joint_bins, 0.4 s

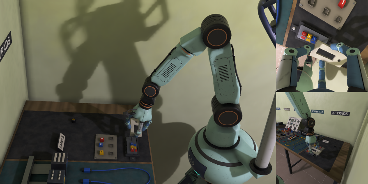R joints 28 8 136 9 20 77, 301 -173 927, 13 -9 -99, -38 -93 3, 54, tips 0 -32 146, 30 18 146, -32 19 146. Torso joints 266. Base. Camera 841 827 1883, -39 -74 -55, -91 40 11

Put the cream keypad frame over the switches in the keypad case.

103 138 112 117 156 154 70 128 128 128 128 128 128 128 128 128 128 128 128 128
